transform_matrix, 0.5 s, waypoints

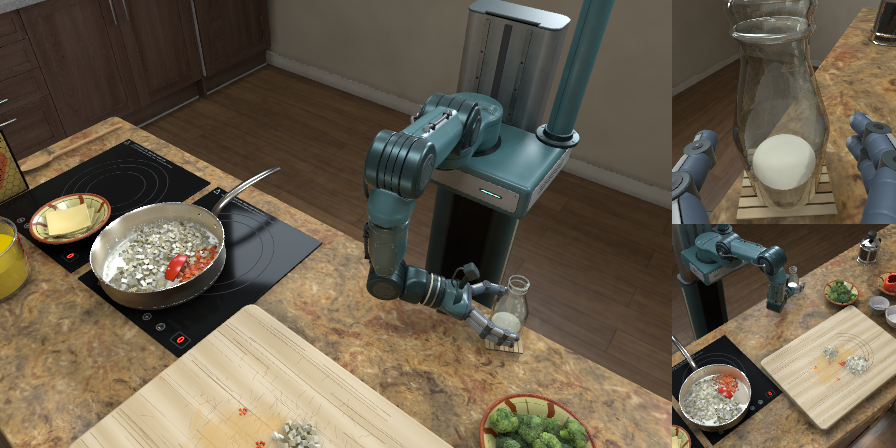R 346 253 52, -45 86 -26, 89 46 0, 96, tips 0 -57 123, 10 53 124, -10 54 124. Camera 1023 397 816, -59 -46 -66, -61 79 0
matrix: -0.117 0.888 -0.445 0.346 0.231 0.461 0.857 0.253 0.966 -0.003 -0.259 0.052; gripper: 0.096; thumb: 0.000 -0.057 0.123; index: 0.010 0.053 0.124; middle: -0.010 0.054 0.124

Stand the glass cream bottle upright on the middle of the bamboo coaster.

matrix: -0.117 0.887 -0.446 0.377 0.230 0.461 0.857 0.192 0.966 -0.003 -0.258 0.084; gripper: 0.105; thumb: 0.000 -0.064 0.122; index: 0.010 0.062 0.123; middle: -0.010 0.063 0.123
